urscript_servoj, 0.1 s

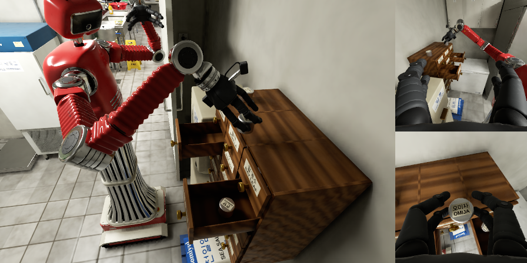R joints 87 71 -50 92 -116 83 -63, 591 -546 1538, 75 -18 -64, -23 -97 1, 40, tips 18 -28 147, 18 28 147, -18 29 147, -18 -30 147. L joints 70 31 -6 134 -77 78 -71, 298 64 1653, 19 -97 -18, -98 -18 -4, 126, tips 18 74 147, 18 -74 147, -18 -74 147, -18 74 147. Torso joints 710. Camera 366 -950 1848, 14 75 -64, 99 -16 3
servoj([1.5202, 1.2342, -0.8718, 1.6085, -2.0223, 1.4552, -1.1020]) # right
rq_move(175) # right
set_thumb([0.018, -0.028, 0.147]) # right
set_index([0.018, 0.028, 0.147]) # right
set_middle([-0.018, 0.029, 0.147]) # right
set_ring([-0.018, -0.030, 0.147]) # right
servoj([1.2165, 0.5417, -0.1098, 2.3424, -1.3520, 1.3646, -1.2423]) # left
rq_move(0) # left
set_thumb([0.018, 0.074, 0.147]) # left
set_index([0.018, -0.074, 0.147]) # left
set_middle([-0.018, -0.074, 0.147]) # left
set_ring([-0.018, 0.074, 0.147]) # left
set_torso([0.710])

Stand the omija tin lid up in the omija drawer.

servoj([1.4858, 1.3274, -0.8436, 1.8036, -1.9399, 1.4741, -1.0207]) # right
rq_move(173) # right
set_middle([-0.018, 0.023, 0.146]) # right
set_ring([-0.018, -0.024, 0.146]) # right
servoj([1.2167, 0.5424, -0.1093, 2.3433, -1.3523, 1.3647, -1.2413]) # left
